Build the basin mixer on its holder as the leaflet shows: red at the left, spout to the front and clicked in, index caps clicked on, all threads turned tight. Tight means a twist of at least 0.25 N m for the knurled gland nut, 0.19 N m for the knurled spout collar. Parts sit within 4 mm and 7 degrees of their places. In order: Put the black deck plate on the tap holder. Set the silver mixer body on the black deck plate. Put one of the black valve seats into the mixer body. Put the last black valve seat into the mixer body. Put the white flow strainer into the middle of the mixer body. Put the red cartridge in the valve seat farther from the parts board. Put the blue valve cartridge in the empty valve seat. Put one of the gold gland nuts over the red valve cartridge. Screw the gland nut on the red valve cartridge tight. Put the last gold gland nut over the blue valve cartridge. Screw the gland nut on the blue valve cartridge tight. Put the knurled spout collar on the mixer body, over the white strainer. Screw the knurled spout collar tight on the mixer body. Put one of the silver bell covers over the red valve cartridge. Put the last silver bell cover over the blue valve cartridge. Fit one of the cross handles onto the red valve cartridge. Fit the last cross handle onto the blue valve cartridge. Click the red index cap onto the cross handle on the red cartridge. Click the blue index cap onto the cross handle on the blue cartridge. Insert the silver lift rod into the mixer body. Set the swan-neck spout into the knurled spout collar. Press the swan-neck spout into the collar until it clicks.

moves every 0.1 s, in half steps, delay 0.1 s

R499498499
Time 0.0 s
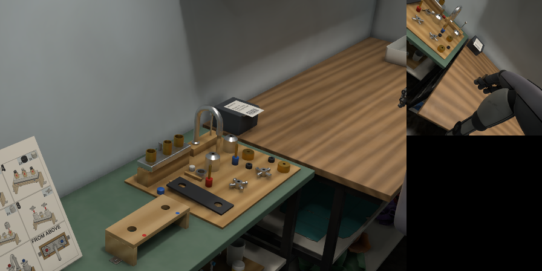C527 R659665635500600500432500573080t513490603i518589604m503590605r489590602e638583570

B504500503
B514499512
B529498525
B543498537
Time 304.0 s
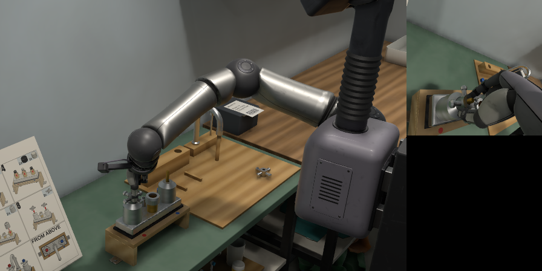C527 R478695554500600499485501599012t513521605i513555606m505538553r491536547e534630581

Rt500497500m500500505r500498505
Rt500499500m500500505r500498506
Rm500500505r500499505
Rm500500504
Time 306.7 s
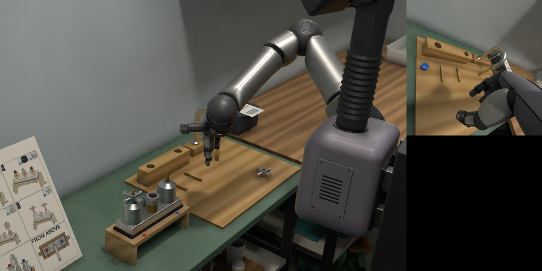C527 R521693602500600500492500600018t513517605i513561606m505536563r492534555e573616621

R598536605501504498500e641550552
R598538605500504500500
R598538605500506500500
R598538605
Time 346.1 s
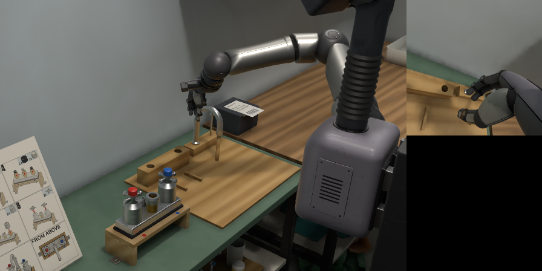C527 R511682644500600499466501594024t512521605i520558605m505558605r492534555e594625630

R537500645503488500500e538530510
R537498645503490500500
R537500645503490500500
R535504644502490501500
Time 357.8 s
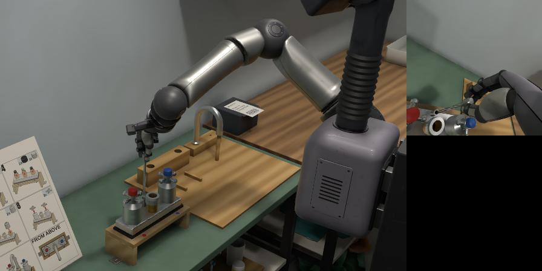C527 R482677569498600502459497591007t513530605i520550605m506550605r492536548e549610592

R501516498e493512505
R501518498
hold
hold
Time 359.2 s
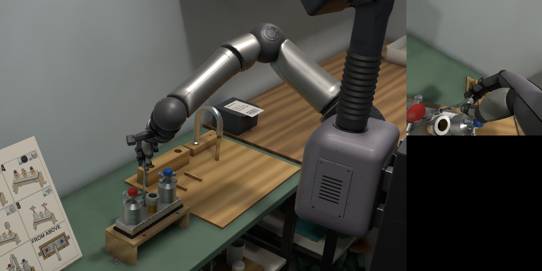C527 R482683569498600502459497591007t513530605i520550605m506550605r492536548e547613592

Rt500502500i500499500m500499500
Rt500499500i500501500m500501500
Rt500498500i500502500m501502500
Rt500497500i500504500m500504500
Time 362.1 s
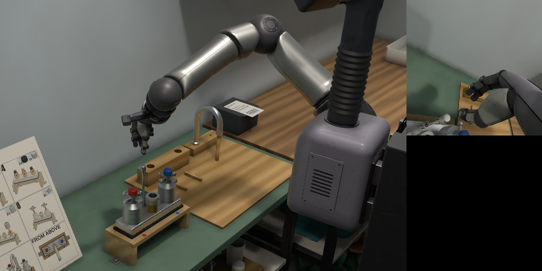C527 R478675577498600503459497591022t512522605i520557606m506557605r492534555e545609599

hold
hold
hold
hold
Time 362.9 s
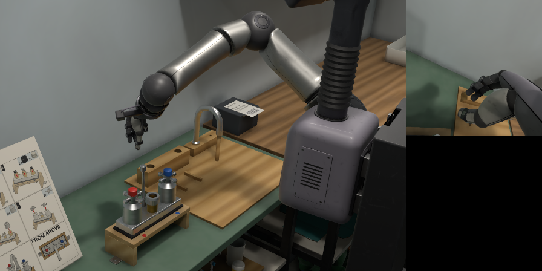C527 R475675581498600502459497591022t512522605i520557606m506557605r492534555e542609604

hold
hold
R505492509500486500500t500496500i500503500m500504500
R512484523500474500500
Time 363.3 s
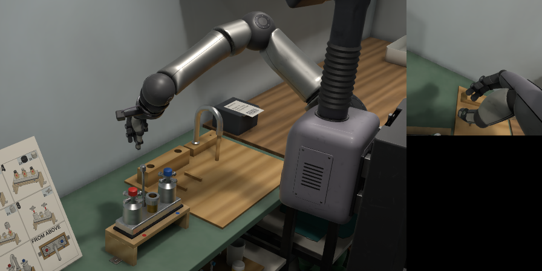C527 R475675581498600502459497591022t512522605i520557606m506557605r492534555e542609604

R523486544500462500500i500503500
R532492562500456500500
R538502574500452500500e577504590
R540506578501450498500e584514593
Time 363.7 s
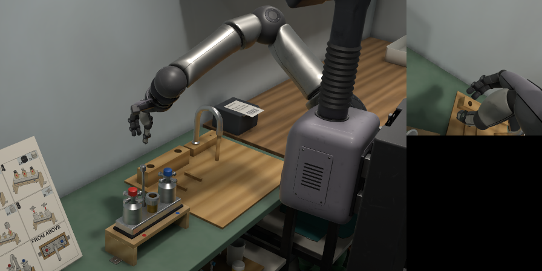C527 R479673588498600502442497581030t512518605i520560606m506561605r492534555e548607612

R540508578501450498500e588522591
R540508578501450498500e593528585
R540508578500450500500
R540508578500450500500
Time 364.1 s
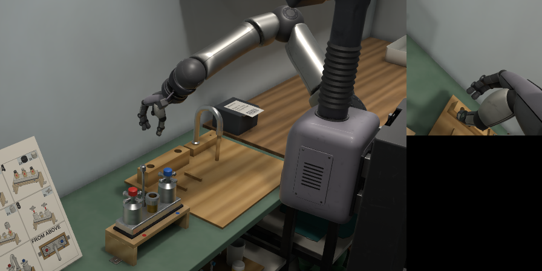C527 R485674600498600502422497563030t512518605i520560606m506561605r492534555e562610626

R540508578498450499500
R538508577500450500500
R538508577501450498500
R538506577501450498500
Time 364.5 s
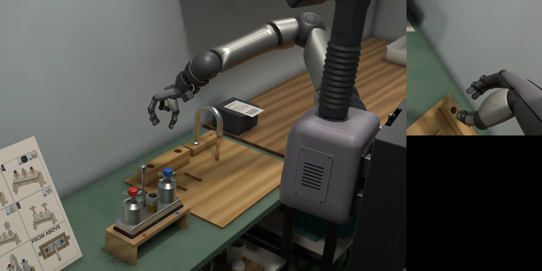C527 R491676613498600501408498540030t512518605i520560606m506561605r492534555e577616637

R540506578501450498500
R540508578500450500500e578560527
R538508580500450500500e572560522
R537508579500450500500
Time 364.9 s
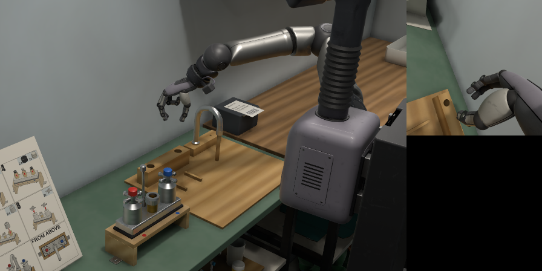C527 R497677625498600500401498514030t512518605i520560606m506561605r492534555e591624642

R537508579501450498500
R537508579501450498500
R538508577503450500500
R538506580502450501500
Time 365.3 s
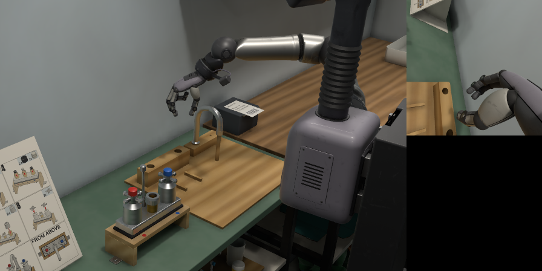C527 R503679638499600500401499487030t512518605i520560606m506561605r492534555e599632644

R540508578500450500500
R538506580500448500500
R537508579500448500500
R537508579501448498500
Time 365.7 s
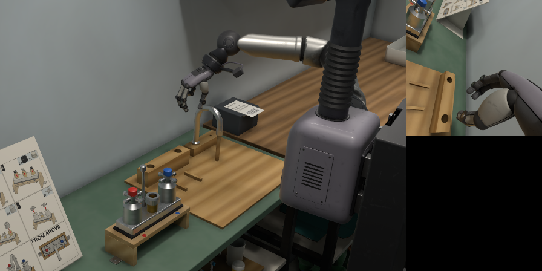C527 R509680651499600500408499461030t512518605i520560606m506561605r492534555e602636645

R538508577503450500500
R538506577503450500500
R538506577502450501500
R537506576500452500500
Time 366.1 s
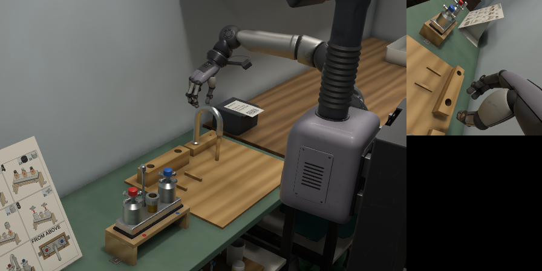C527 R515681663499600500421499438030t512518605i520560606m506561605r492534555e598637645

R533510568501456498500
R527512555501462498500
R518510535501474498500
hold
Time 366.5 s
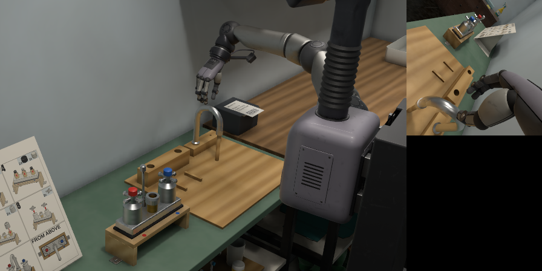C527 R520683674500600500438499422030t512518605i520560606m506561605r492534555e588637645

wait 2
R501498498
hold
R501502498
R500516497
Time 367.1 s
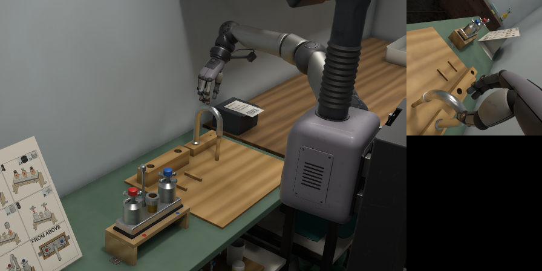C527 R521684675500600500441500419030t512518605i520560606m506561605r492534555e585638645

R500532497
R500540497
R500540497
R500528497
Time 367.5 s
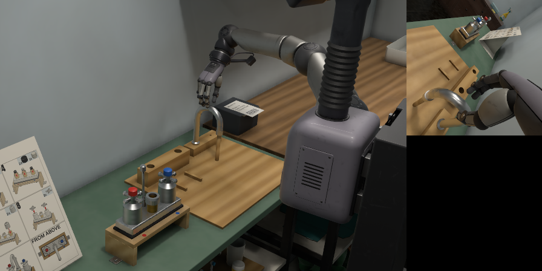C527 R520688675500600500441500419030t512518605i520560606m506561605r492534555e585639645

hold
hold
hold
hold
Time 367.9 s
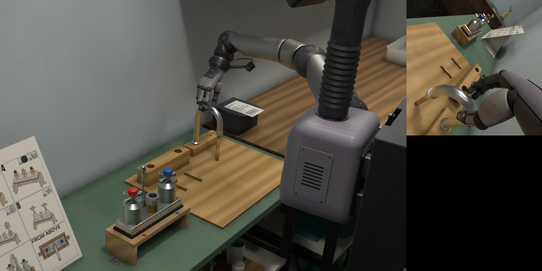C527 R520691675500600500441500419030t512518605i520560606m506561605r492534555e584640645

Rt500506500i500494500m500495500
hold
Rt500506500i500494500m500495500
Rt500505500i500493500m500494500
Rt500504500i500494500m500495500
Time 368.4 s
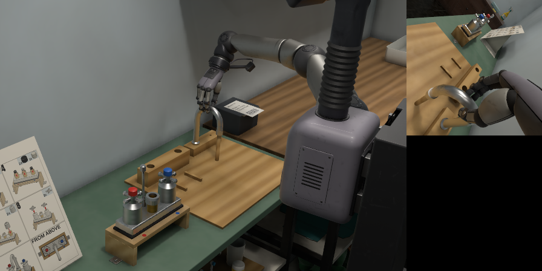C527 R520691675500600500441500419019t512523605i520555606m506556605r492534555e584640645

Rt500505500i500493500m500494500
Rt500502499i499497499m499499499
Rt501508498i499495498m499498499r500500499
Rt501514495i498493497m499496497r500500498
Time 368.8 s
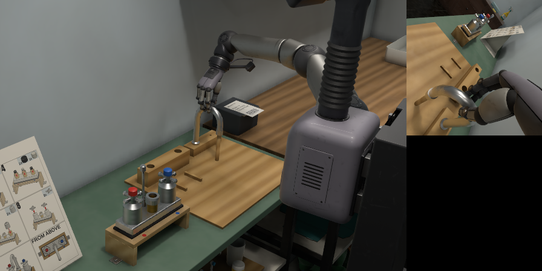C527 R520691675500600500441500419014t512524605i521551607m506552606r492534555e584640645

Rt502517494i498492497m500493497r500500497
R500488497t502516495
R500468497i499491497r500500498
R500448497r500500498e501490498
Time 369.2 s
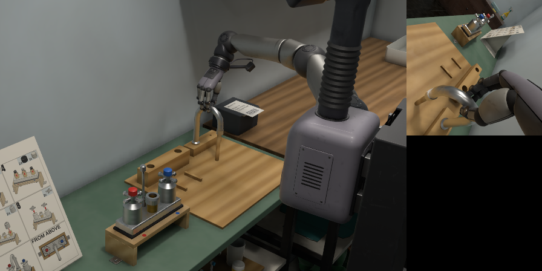C527 R520691675500600500441500419012t512526604i520551606m506552605r492534553e584640645

R501434496r500500498
R502424494
R502420488r500500498
R500424464
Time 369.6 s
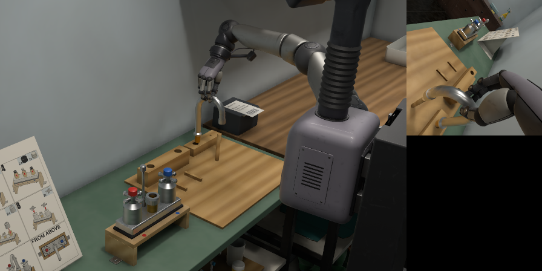C527 R521681675500600500441500419012t512526604i521550606m506552605r492534551e585638645

R498434426
R498444391r500501498
R500450366
R500452354
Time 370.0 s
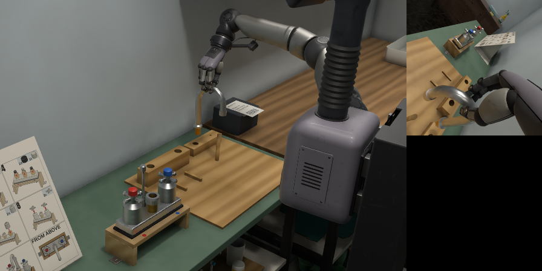C527 R520672665500600500441500419012t512526604i521550606m506552605r492534548e591634645

R501452349
R499452348r500501499
R498454349e528498497
R495454350
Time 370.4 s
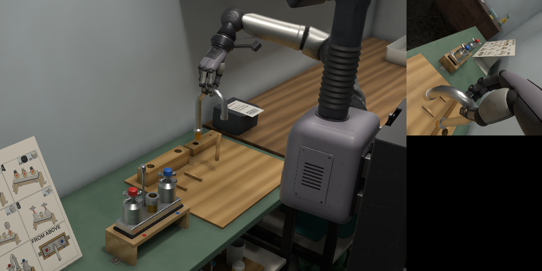C527 R520664642500600501441501419012t512526604i521550606m506552605r492535547e601633644

R492454350
R490454350
R485454349
R480454350
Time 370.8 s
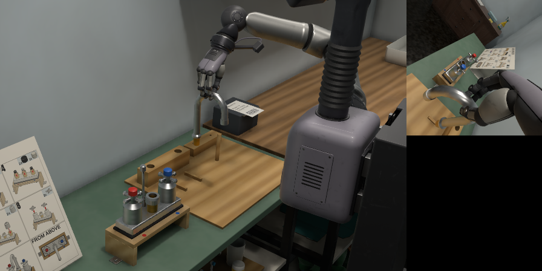C527 R519657619500600501441501419012t512526604i521550606m506552605r492536547e602631644

R473456352
R466456354
R458458358e427438472
R449458359e416434463
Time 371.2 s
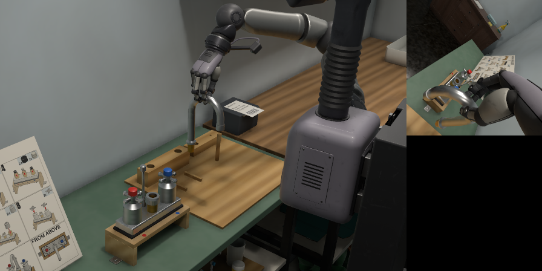C527 R514651597500600501441501419012t512526604i521550606m506552605r492536547e595622641

R441460363498502499500e406436455
R431468365
R427484367
R431516378
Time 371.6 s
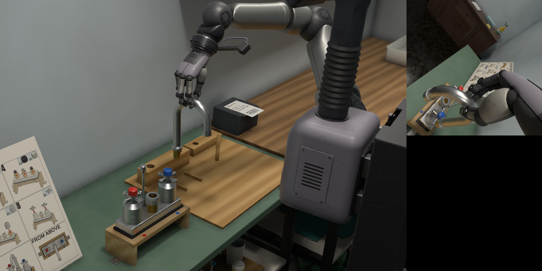C527 R505645576501600500440501420012t512526604i521550606m506552605r492536547e581612635

R441554398
R458578428t503515495r500501500
R477582458
R489564481
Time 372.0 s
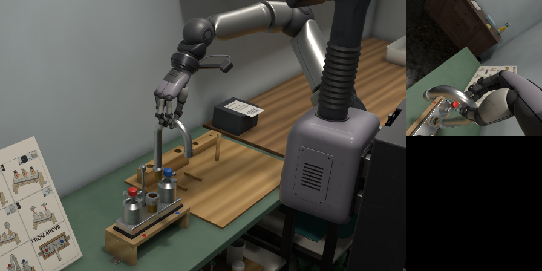C527 R496652561502600500440501420012t512526604i521550606m506552605r492536547e567606626

R498538493499500502500
hold
hold
hold
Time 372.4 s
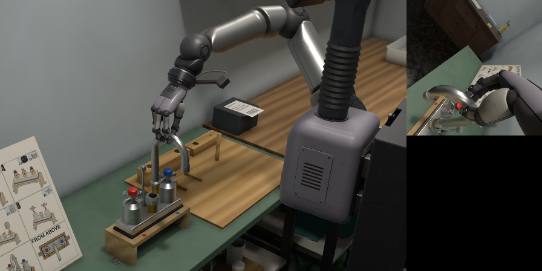C527 R496659559501600499440500420012t512526604i521550606m506552605r492537547e565607626

hold
R493500499500506500500
R489500501500510500500
R487500500500512500500
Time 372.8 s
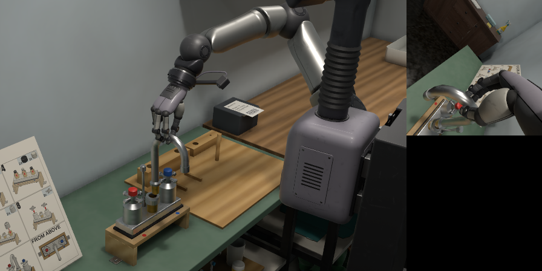C527 R495659559501600499439500420012t512526604i521550606m506552605r492537547e565607626

R493500499
R496504499
R498510499
R500514497
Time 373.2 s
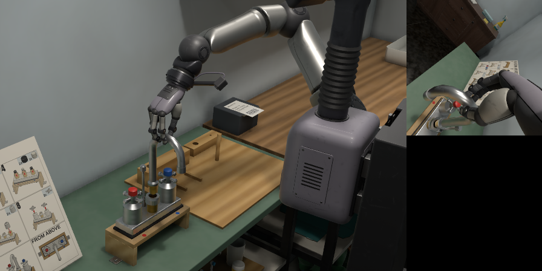C527 R494660560501600499436500423012t512526604i521550606m506552605r492537547e564606625

R501516498
hold
hold
hold
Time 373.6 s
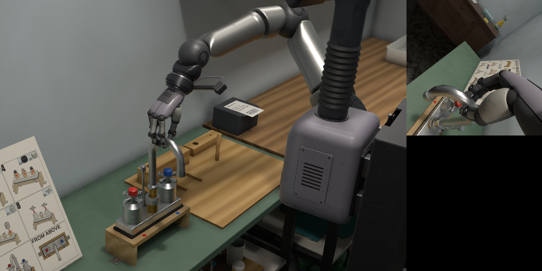C527 R494662560501600499436500423012t512526604i521550606m506552605r492537547e564607625

hold
R504504495
R508508493e501504506
R511514493
R511518493
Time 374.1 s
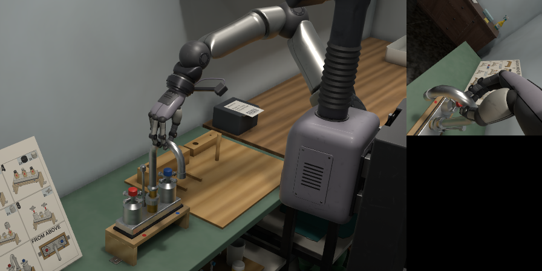C527 R494663559501600499436500423012t512526604i521550606m506552605r492537547e564607625

R507522495
R505524497
R503518497
hold
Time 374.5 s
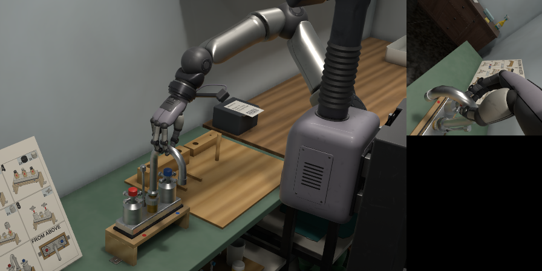C527 R495667559501600499436500423012t512526604i521550606m506552605r492537547e564608625

hold
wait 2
Rt502508498i499495499m500496499
Rt501500500i500499500m500499500
Rt500498500i500501500m500502500
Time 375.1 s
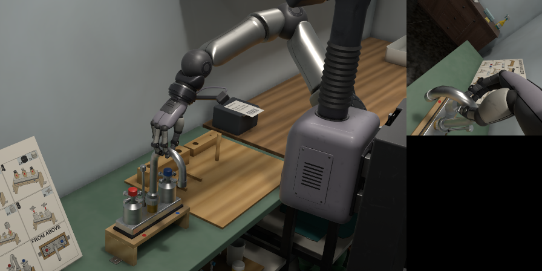C527 R496668559501600499436500423013t512526604i521551606m506552605r492537547e563608625

Rt500498500i500503500m500503500
Rt500497500i500504500m500504500
Rt500496500i500507500m500504500r500499502
Rt500498500i499505500r500499504
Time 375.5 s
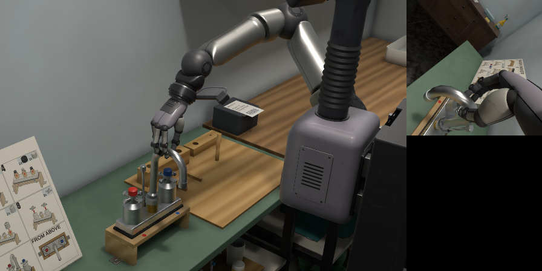C527 R496667559501600499436500423018t513523605i521553606m506555605r492537547e563608625

Ri499503499r500499504
Ri499500499m499501500r500499505
Rr500499504
R512496492r500499504
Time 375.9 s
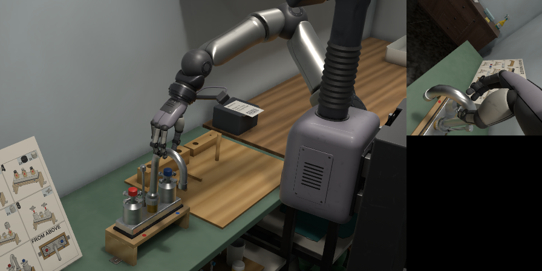C527 R496667559501600499436500423024t512521605i520558605m506558605r492535551e563608625

R532490479
R541488474
R533490478
hold
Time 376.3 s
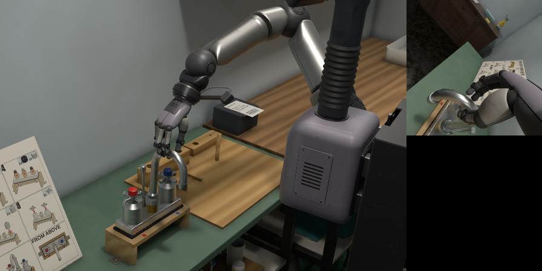C527 R499667557501600499436500423024t512521605i520558605m505558605r492534555e565606625

hold
hold
Rt500505500i500497500m500496500
Rt500506500i500496500m500495500
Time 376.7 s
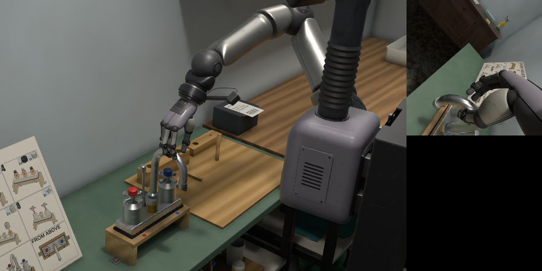C527 R501666556501600499436500423024t512521605i520558605m505558605r492534555e566605625

Ri500496500m500495500
Rt500505500i500496500m500495500
Rt500505500i500496500m500495500
Rt500505500i500496500m500494500
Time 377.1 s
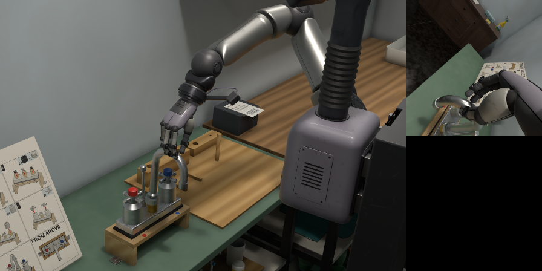C527 R501666556501600499436500423013t513527605i520553605m505553606r492534555e566605625

Rt500500499i500495500m500500499
Rt500500499i500495500m500500499
Ri500495500
Ri500495500
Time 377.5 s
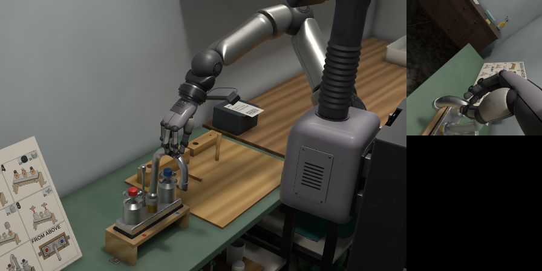C527 R501666556501600499436500423009t513528605i520548605m505551605r492534555e566605625

Ri500497500
Rt501507498i499498498m500496498r500500499
Rr500500498
R495496503t501507498i499499499m500496499
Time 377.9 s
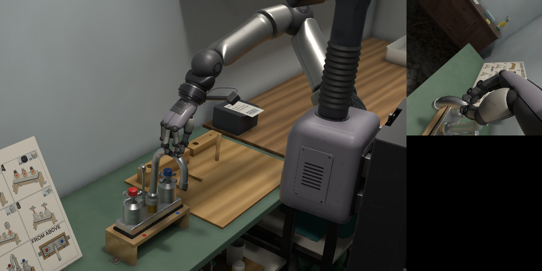C527 R501666556501600499436500423006t513528604i520544605m505551605r492534555e566605625

R488496508t500505499r500500498
R485500509m500496499r500500498
R487510507
R491518505i500498499
